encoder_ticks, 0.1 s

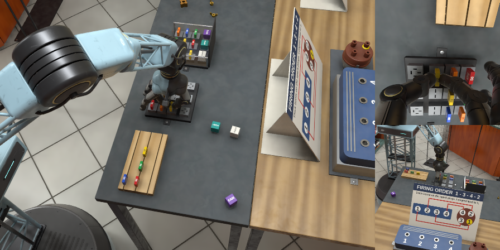R joints -28 55 33 92 -35 45 -107, 503 560 64, -7 0 -100, -100 -4 7, 2, tips 0 -14 175, 30 94 177, 0 11 177, -30 98 175. Torso joints 551. Camera 795 -154 1177, -17 49 -85, 97 24 -5
1730,2678,2427,3100,1655,2565,829,2,0,-14,175,30,94,177,0,11,177,-30,98,175,551

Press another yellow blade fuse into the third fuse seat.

1728,2686,2423,3098,1652,2560,830,0,0,6,165,30,94,177,0,-19,160,-30,98,175,551
